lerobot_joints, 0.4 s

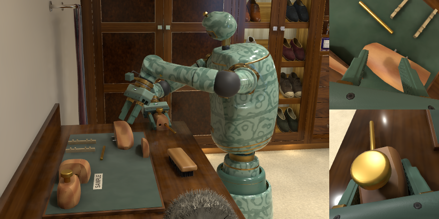R joints 75 6 -73 90 -103 58 -51, 428 196 17, -21 84 -51, 97 23 -1, 55. L joints 119 65 -98 108 -144 102 41, 578 390 112, 48 27 -84, 48 -87 0, 50. Torso joints 238. Base. Camera 599 1671 499, -12 -96 -27, -99 12 1
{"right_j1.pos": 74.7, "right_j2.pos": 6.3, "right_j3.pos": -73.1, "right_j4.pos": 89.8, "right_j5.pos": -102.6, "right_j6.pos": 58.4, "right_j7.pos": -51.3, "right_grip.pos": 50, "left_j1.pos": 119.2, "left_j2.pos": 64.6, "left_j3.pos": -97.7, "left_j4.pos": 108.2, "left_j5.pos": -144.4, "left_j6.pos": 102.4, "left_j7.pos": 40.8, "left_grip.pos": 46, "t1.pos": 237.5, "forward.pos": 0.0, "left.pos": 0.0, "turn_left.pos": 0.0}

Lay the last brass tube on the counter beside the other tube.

{"right_j1.pos": 74.7, "right_j2.pos": 6.3, "right_j3.pos": -73.2, "right_j4.pos": 89.8, "right_j5.pos": -102.7, "right_j6.pos": 58.3, "right_j7.pos": -51.4, "right_grip.pos": 41, "left_j1.pos": 119.8, "left_j2.pos": 56.7, "left_j3.pos": -99.8, "left_j4.pos": 95.6, "left_j5.pos": -149.6, "left_j6.pos": 110.7, "left_j7.pos": 48.0, "left_grip.pos": 46, "t1.pos": 237.5, "forward.pos": 0.0, "left.pos": -0.1, "turn_left.pos": 0.0}
